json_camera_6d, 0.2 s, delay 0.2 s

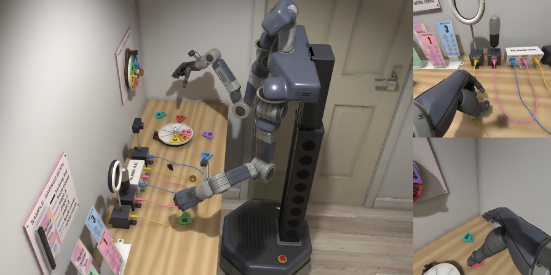R -143 -299 2198, -52 81 27, -49 -54 68, 96, tips 15 -12 123, 21 106 124, 4 106 125, -13 107 122, -28 104 102. L -96 258 1713, -16 40 90, 95 -18 25, 11, tips 15 -28 124, 15 -66 125, 6 -44 74, -10 -40 66, -22 -39 59. Base. Camera 2148, 1 -79 -62
{"right": {"position": [-0.143, -0.299, 2.198], "rotation": [-0.698, -0.220, -0.681, -0.493, -0.543, 0.680], "gripper": 0.096, "thumb": [0.015, -0.012, 0.123], "index": [0.021, 0.106, 0.124], "middle": [0.004, 0.106, 0.125], "ring": [-0.013, 0.107, 0.122], "little": [-0.028, 0.104, 0.102]}, "left": {"position": [-0.096, 0.258, 1.713], "rotation": [-0.264, -0.899, 0.350, 0.951, -0.184, 0.247], "gripper": 0.011, "thumb": [0.015, -0.028, 0.124], "index": [0.015, -0.066, 0.125], "middle": [0.006, -0.044, 0.074], "ring": [-0.010, -0.040, 0.066], "little": [-0.022, -0.039, 0.059]}, "base": [0.000, 0.000, 0.000]}

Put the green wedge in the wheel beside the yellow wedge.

{"right": {"position": [-0.143, -0.299, 2.198], "rotation": [-0.699, -0.219, -0.681, -0.493, -0.544, 0.680], "gripper": 0.096, "thumb": [0.015, -0.012, 0.123], "index": [0.021, 0.106, 0.124], "middle": [0.004, 0.106, 0.125], "ring": [-0.013, 0.107, 0.122], "little": [-0.028, 0.104, 0.102]}, "left": {"position": [-0.075, 0.314, 1.694], "rotation": [-0.304, -0.931, 0.202, 0.921, -0.233, 0.312], "gripper": 0.011, "thumb": [0.015, -0.029, 0.124], "index": [0.015, -0.065, 0.125], "middle": [0.006, -0.044, 0.075], "ring": [-0.010, -0.040, 0.066], "little": [-0.021, -0.039, 0.059]}, "base": [0.000, 0.000, 0.000]}
